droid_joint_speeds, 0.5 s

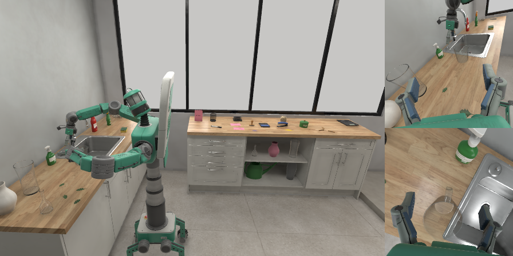R joints 116 9 55 56 122 66 27, 706 -126 1113, 28 7 -96, 19 -98 -1, 116. L joints 148 68 35 126 -29 -12 130, 492 232 1208, 53 -79 -31, -83 -55 -4, 116. Torso joints 361. Base. Camera -283 1553 1874, -1 -94 -35, -100 1 1

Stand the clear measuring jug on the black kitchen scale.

[-0.08, 0.01, -0.03, 0.05, -0.05, -0.11, 0.04, 0.00, 0.00, 0.00, 0.00, 0.00, 0.00, 0.00, 0.00, 0.00, 0.000, 0.000, 0.000, 0.000]
